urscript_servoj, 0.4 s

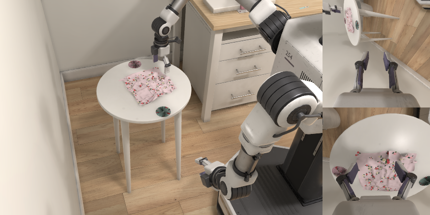R joints 141 66 102 -76 -46 0, 426 -562 671, 0 0 -100, -27 96 0, 93. L joints 123 3 117 88 -50 -78, 483 90 737, 7 -78 -62, -14 61 -78, 40. Torso joints 490. Camera 813 688 1662, -21 -69 -70, -96 29 0
servoj([2.4544, 1.1508, 1.7798, -1.3312, -0.8094, -0.0037]) # right
rq_move(9) # right
servoj([2.1483, 0.0503, 2.0431, 1.5364, -0.8697, -1.3534]) # left
rq_move(149) # left
set_torso([0.490])

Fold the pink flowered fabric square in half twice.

servoj([2.3255, 1.0013, 1.8513, -1.3103, -0.6346, 0.1203]) # right
rq_move(159) # right
servoj([2.1486, 0.0489, 2.0436, 1.5379, -0.8700, -1.3537]) # left
